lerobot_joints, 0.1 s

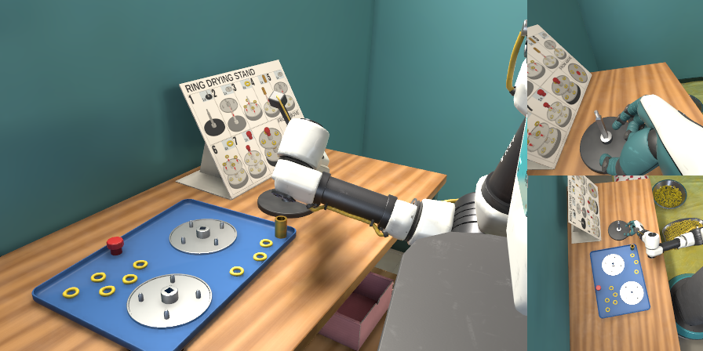R joints 5 23 102 -31 -89 132, 446 -492 119, 64 -34 -69, -47 -88 0, 24, tips 15 20 124, 15 74 125, 6 43 74, -10 40 66, -21 39 60. Torso joints 356. Base. Camera 137 380 502, 36 -85 -39, -92 -39 0
{"j1.pos": 5.2, "j2.pos": 23.2, "j3.pos": 101.9, "j4.pos": -30.8, "j5.pos": -88.8, "j6.pos": 132.1, "grip.pos": 25, "thumb_x.pos": 14.7, "thumb_y.pos": 19.5, "thumb_z.pos": 123.9, "index_x.pos": 15.1, "index_y.pos": 74.4, "index_z.pos": 125.3, "middle_x.pos": 6.5, "middle_y.pos": 43.4, "middle_z.pos": 74.4, "ring_x.pos": -10.2, "ring_y.pos": 39.9, "ring_z.pos": 66.1, "little_x.pos": -21.5, "little_y.pos": 39.1, "little_z.pos": 59.5, "t1.pos": 355.6, "forward.pos": 0.0, "left.pos": 0.0, "turn_left.pos": 0.0}

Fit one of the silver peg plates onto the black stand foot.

{"j1.pos": 8.3, "j2.pos": 15.0, "j3.pos": 98.1, "j4.pos": -37.1, "j5.pos": -82.0, "j6.pos": 127.9, "grip.pos": 25, "thumb_x.pos": 14.6, "thumb_y.pos": 18.9, "thumb_z.pos": 124.0, "index_x.pos": 14.9, "index_y.pos": 74.6, "index_z.pos": 125.0, "middle_x.pos": 6.3, "middle_y.pos": 43.4, "middle_z.pos": 73.8, "ring_x.pos": -10.4, "ring_y.pos": 40.1, "ring_z.pos": 65.9, "little_x.pos": -21.1, "little_y.pos": 39.1, "little_z.pos": 59.9, "t1.pos": 355.6, "forward.pos": 0.1, "left.pos": -0.1, "turn_left.pos": 0.0}
